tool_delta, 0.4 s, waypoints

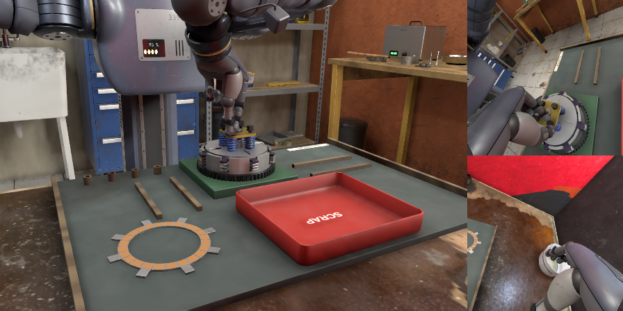R -343 -29 506, 0 100 0, 1 0 -100, 96, tips 15 -12 123, 21 106 124, 4 106 125, -13 107 122, -28 104 102. L 0 160 649, -1 100 0, -31 0 -95, 0, tips 15 -35 125, 16 -58 126, 6 -43 74, -10 -40 66, -21 -39 59. Camera 268, 1 31 95, 100 -2 0

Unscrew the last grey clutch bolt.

R501500500500500500500 L502499501500501502499t501484494i502514494m500500497r500500497l500500497
